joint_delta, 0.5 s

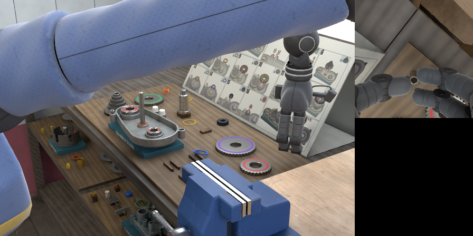R joints 125 59 -132 109 -74 13 -59, 692 -473 53, 0 0 -100, -97 -25 0, 3, tips 0 -14 159, 15 13 160, -15 9 159. Torso joints 550. Base. Camera -299 -922 597, 71 58 -40, 62 -78 -2

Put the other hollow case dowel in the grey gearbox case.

R506432548617512517683497t500503499i500497498m500501500 B500500500
